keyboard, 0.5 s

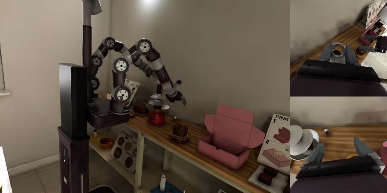R 257 300 1202, 48 60 64, 80 0 -60, 94. L 134 170 1409, 85 52 -12, -14 0 -99, 43. Base. Camera 543, 2 23 97, 100 -7 0

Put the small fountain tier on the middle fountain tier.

L> a1 f6 w2 x10
